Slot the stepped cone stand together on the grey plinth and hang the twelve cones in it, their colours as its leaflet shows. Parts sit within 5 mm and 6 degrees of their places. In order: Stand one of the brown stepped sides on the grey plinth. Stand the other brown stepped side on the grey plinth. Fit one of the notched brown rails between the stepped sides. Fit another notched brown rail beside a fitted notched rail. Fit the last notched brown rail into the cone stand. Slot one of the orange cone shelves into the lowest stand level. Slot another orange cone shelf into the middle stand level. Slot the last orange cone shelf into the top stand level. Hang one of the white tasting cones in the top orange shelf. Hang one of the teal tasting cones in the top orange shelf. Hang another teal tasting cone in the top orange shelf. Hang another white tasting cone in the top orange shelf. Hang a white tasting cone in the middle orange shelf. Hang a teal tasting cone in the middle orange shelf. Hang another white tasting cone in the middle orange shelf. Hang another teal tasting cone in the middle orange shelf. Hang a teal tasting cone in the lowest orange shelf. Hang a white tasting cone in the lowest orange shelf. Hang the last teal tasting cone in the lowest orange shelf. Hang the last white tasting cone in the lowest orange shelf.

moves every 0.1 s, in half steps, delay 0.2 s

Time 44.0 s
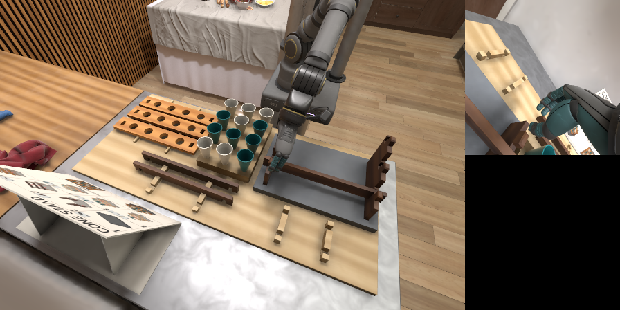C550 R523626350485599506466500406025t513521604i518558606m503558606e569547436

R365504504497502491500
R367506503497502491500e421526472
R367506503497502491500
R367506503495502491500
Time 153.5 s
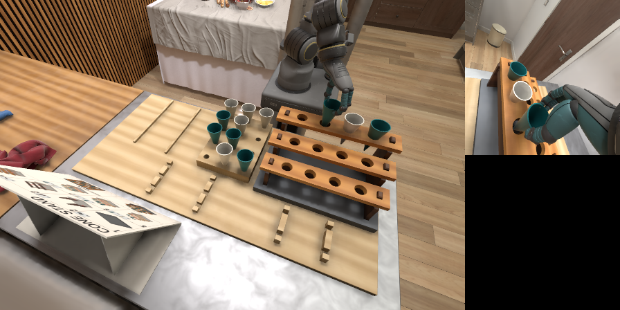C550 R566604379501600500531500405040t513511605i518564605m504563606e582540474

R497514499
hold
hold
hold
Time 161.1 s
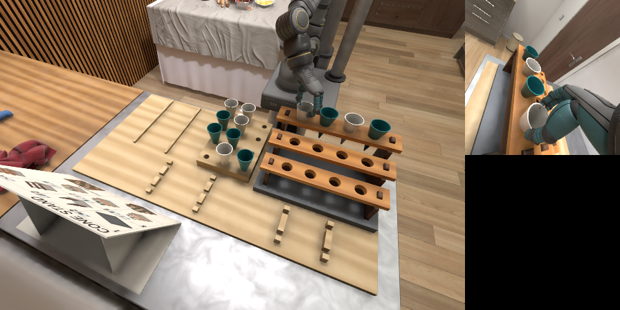C550 R551608385500600499550500413039t513510604i518563605m504562606e573538470

hold
R497498499t501509499i500495499m500497499
R497496499t500503500i500498500m500499500
R497494499t500499500i500501500m500501500
R497490499t500499500i500501500m500501500
R498472501t500499500i500502500m500502500
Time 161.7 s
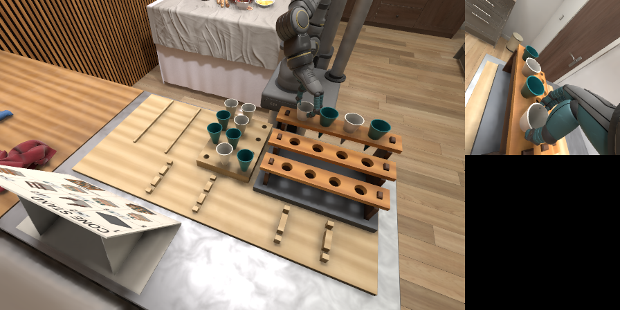C550 R551608385500600499550500413041t513509604i518563606m504562606e573538470

R491454503500502500500t500498500i500502500m500503500
R460458513500506500500t500495500i500507500m500507500
R424476524500510500500t500493500i500509500m500510500
R397506532502514499500t500495500
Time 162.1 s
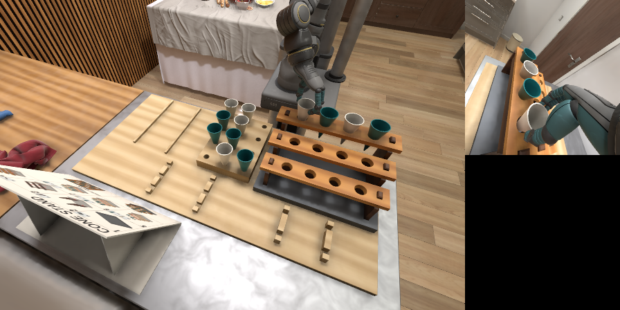C550 R550604385500600499550500413045t512508604i518565606m503564606e574538471

R385524536502516499500t500499500
R384536539502516499500t500502500
R382540540500516500500
R384546539501516502500
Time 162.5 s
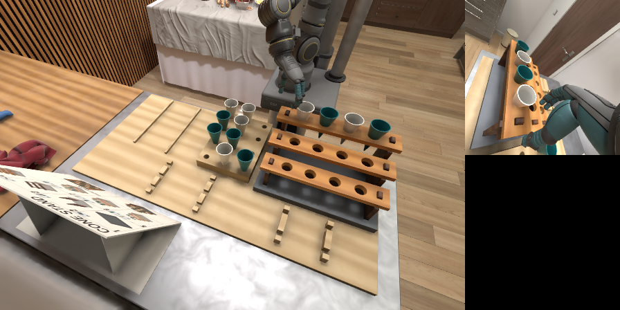C550 R533604391500600500542500409059t512502605i518574606m503574606e569537469

R390552537501514502500
R407570531501512502500
R428584525500510500500
R456582514
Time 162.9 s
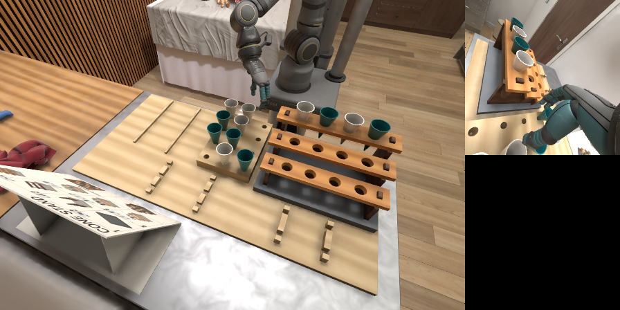C550 R513612398500600500534500406058t512504605i518574606m503574606e558537465

R479566508
R493538503
R498518501501500502500
hold
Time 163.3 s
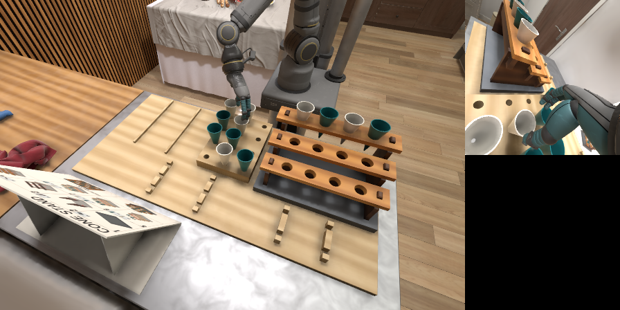C550 R506625401500600500531500405058t512504605i518574606m503574606e550539463

hold
hold
R501514497
R501530497
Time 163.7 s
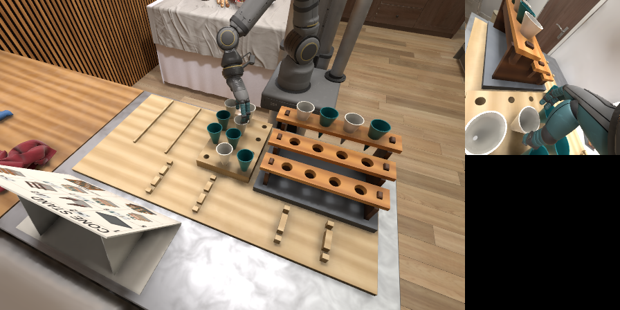C550 R506627401500600500531500405058t512504605i518574606m503574606e549539463

R501538497
R501534497
R502522499
hold
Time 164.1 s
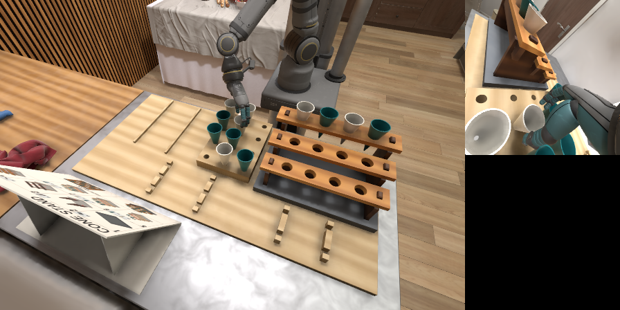C550 R506632401500600500531500405058t512504605i518574606m503574606e546539462

hold
hold
R499502498t500503500i500498500m500497500
R499504498t500505500i500496500m500495500
hold
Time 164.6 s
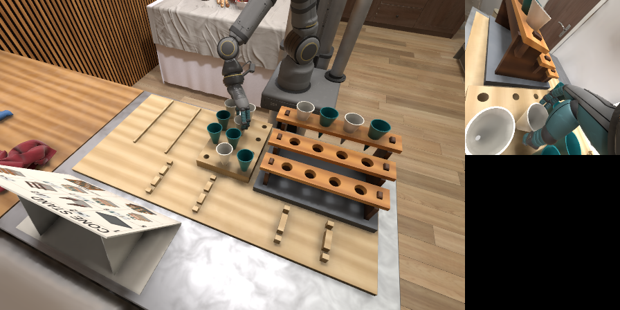C550 R506633401500600500531500405057t512504605i518574606m503574606e546540461

Rt500504500i500496500m500494500
Rt500504500i500496500m500494500
R498496501t500504500i500496500m500494499
R498476501t500504500i500495500m500494499
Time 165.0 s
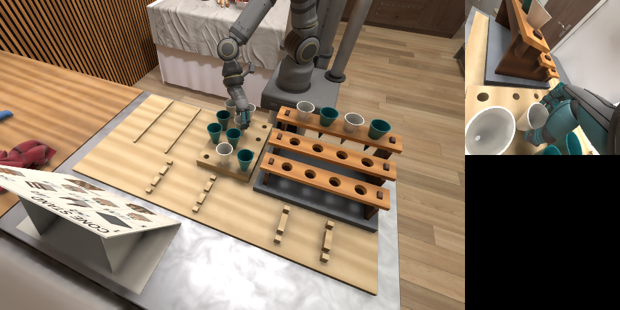C550 R506634400500600500531500405046t513509605i518569606m504567606e545540461

R499448498t500499500i500495500m500499500
R501416497i500495500
R505394496t500504500i500499500m500499500
R511380494t501510499i500497499m500497499
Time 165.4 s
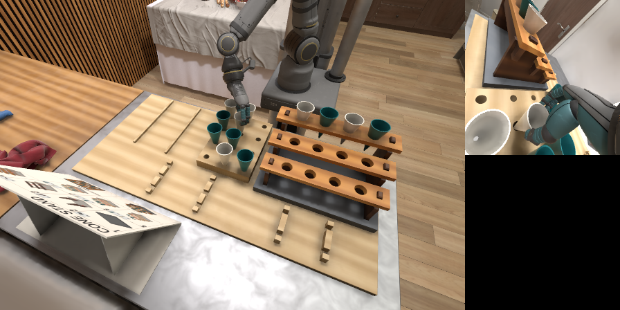C550 R506627400500600500530500405043t513508605i518564606m503565606e550539463

R519376489t501515499i500495499m500496499
R531378480t501512499
R543382473t500512499i499492499m500494499
R557394464e548500510
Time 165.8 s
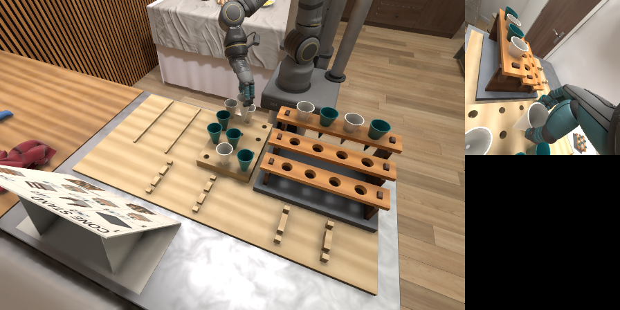C550 R509605399499600500530500405040t513512605i518565605m503564606e560537466

R571406456
R584422450
R594436443
R601452439
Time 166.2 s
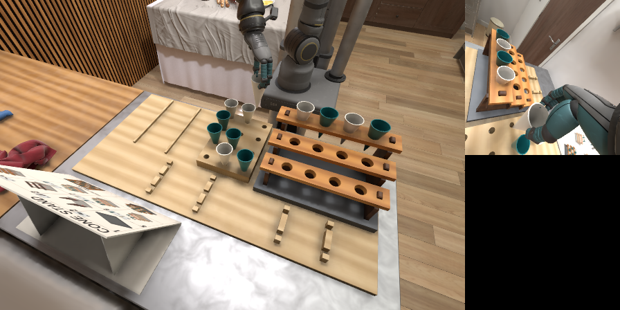C550 R521588392499600500530500405039t513511605i518564605m503563606e568537468

R606466435
R608480434
R608488434500500500500
R608492434
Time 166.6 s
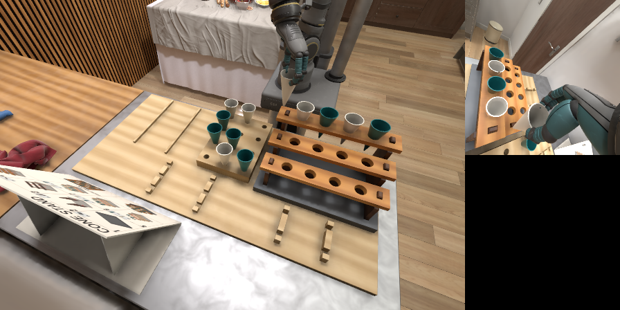C550 R539581380499600500530501405039t513511605i518564605m503563606e572538469

R610494433
R612496435
R610498435
R610500433
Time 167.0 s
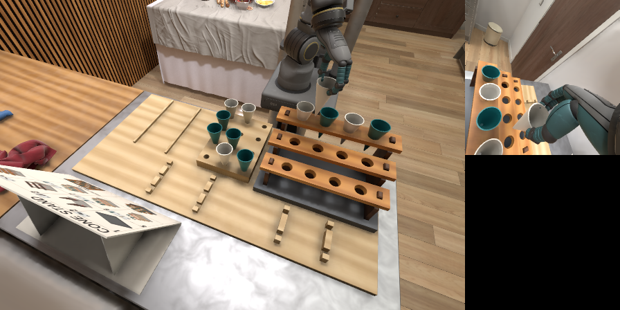C550 R559580369499600501530501405039t513511605i518564605m503563606e570538467

R608504434499500498500
R602520436
R595542441e428518422
R576572452e450522429
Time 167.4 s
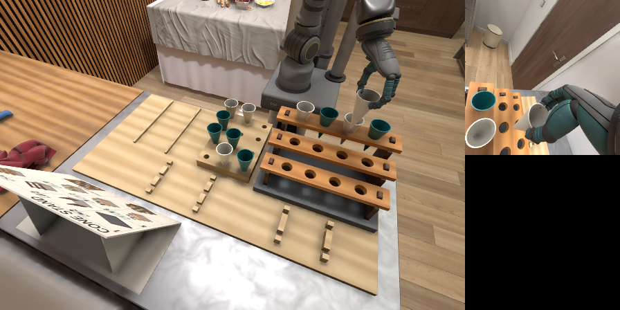C550 R578581357499600501530501405039t513511605i518564605m503563606e560538459

R556590466e471520445
R530590482
R512572493
R501542497
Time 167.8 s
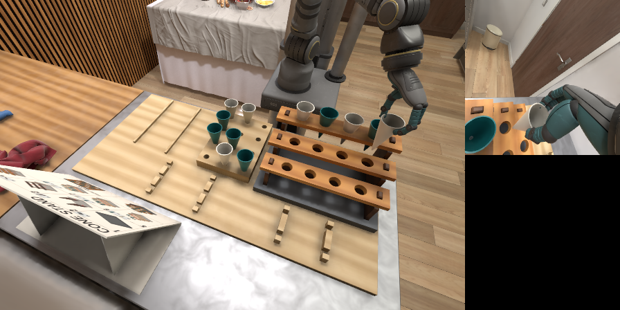C550 R590594350500600501530501405039t513511605i518564605m503563606e553541448

R498518501
hold
hold
R498500501
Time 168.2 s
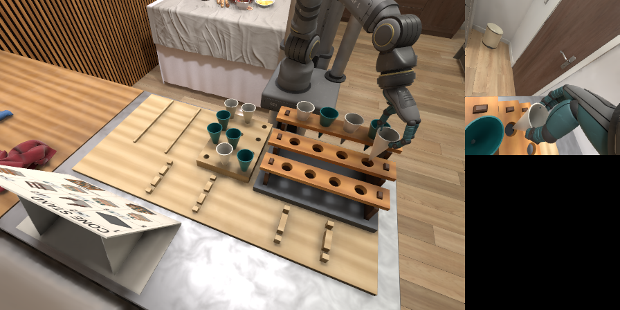C550 R590600350500600501530501405039t513511605i518564605m503563606e552542447

R498502501
R499516503498500501500
R499534503
R499554503
R499566503498500501500
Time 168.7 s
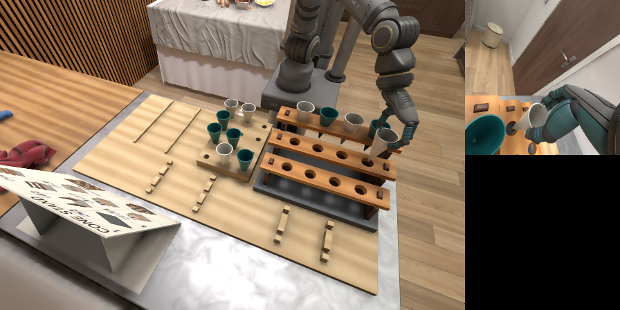C550 R590602350499600500530500405039t513511605i518564605m503563606e553542447

R498566501
R498554501
R498538501
R498526501
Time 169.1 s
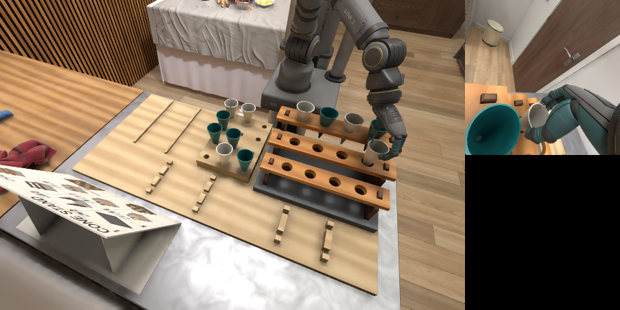C550 R590614351499600499530500405039t513511605i518564605m503563606e552543445

R498514501
hold
hold
hold
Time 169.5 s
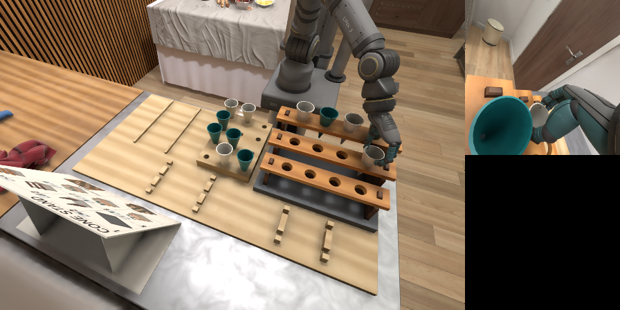C550 R590617351499600499530499405039t513511605i518564605m503563606e552543444

R498498501t500506499i500497499m500498499
R498496501t500499500i500499500m500499500
R498494501i500501500m500501500
R497488499t500499500i500502500m500502500
R496470500t500499500i500502500m500503500
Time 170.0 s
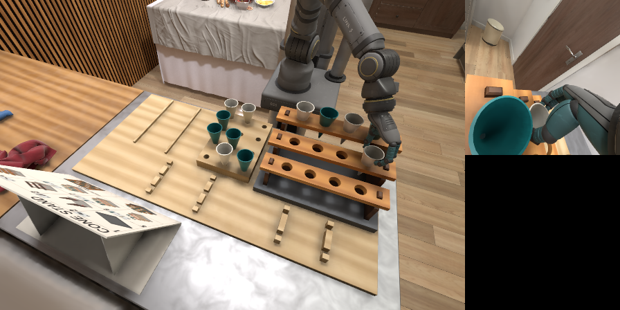C550 R590617351499600499530499405042t513509605i518565605m503564606e552543444

R488450502t500498500i500503500m500503500
R455452506500502500500t500493500i500508500m500509500
R416470510500506500500
R383498514502508499500t500496500
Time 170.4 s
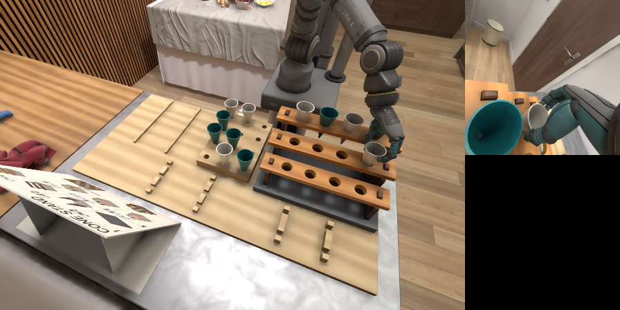C550 R588610351499600499530499405049t512507605i518569605m503569606e552542447

R371514516502508499500t501500500e470496533
R368524517502508499500t500501500e460500525
R368526517500508500500m501500500
R368526517500508500500
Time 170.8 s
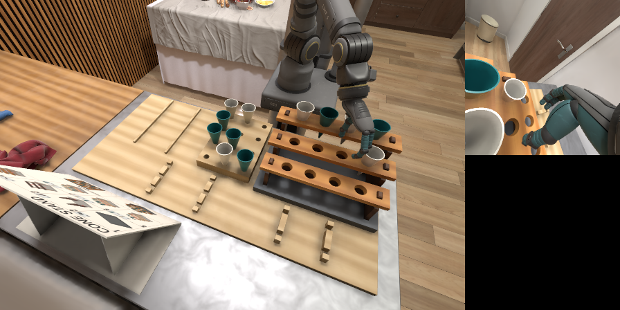C550 R567611354499600500526500403058t513504605i518574605m503574606e548541453

R370528517500508500500
R370526517502508499500
R370528517502508499500
R368526517502508499500
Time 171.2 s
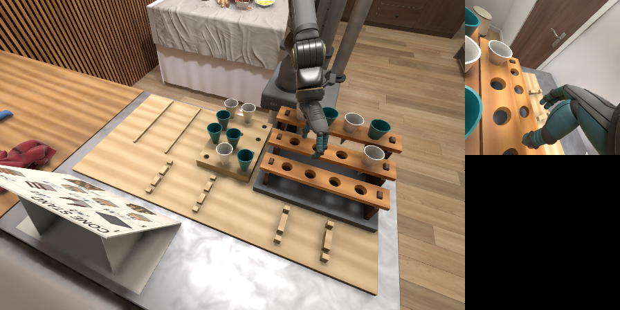C550 R544616357499600500521500402057t513504605i518574605m504574606e539543456

R368526517500508500500
R372526518500508500500
R378528518500508500500
R406532512
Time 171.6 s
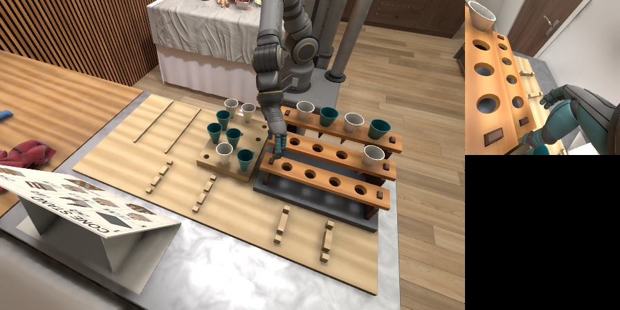C550 R521621360500600500516500401057t513504605i518574605m504574606e529547458

R439534508500504500500
R471526502
hold
hold
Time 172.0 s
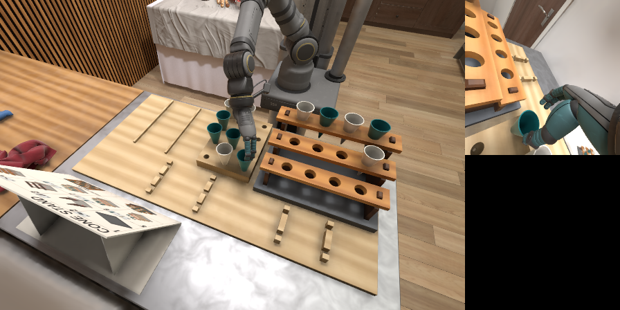C550 R508626362500600500514500401057t513504605i518574605m504574606e522552458

R500500500
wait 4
R502498499
hold
hold
hold
